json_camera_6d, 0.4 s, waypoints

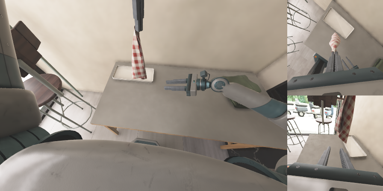R 150 -66 607, -85 -4 52, 35 -79 50, 39. L -20 -293 411, 0 53 85, 77 -54 34, 2. Base. Head 8 58. Camera 696, 0 -53 -85
{"right": {"position": [0.150, -0.066, 0.607], "rotation": [-0.396, -0.609, -0.687, 0.346, -0.792, 0.502], "gripper": 0.039}, "left": {"position": [-0.020, -0.293, 0.411], "rotation": [-0.639, -0.652, 0.409, 0.769, -0.540, 0.341], "gripper": 0.002}, "base": [0.000, 0.000, 0.000], "head": [0.140, 1.012]}

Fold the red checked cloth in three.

{"right": {"position": [0.112, -0.098, 0.624], "rotation": [-0.271, -0.545, -0.793, 0.167, -0.838, 0.519], "gripper": 0.039}, "left": {"position": [-0.020, -0.293, 0.411], "rotation": [-0.640, -0.651, 0.409, 0.769, -0.540, 0.342], "gripper": 0.001}, "base": [0.000, 0.000, 0.000], "head": [0.140, 1.012]}
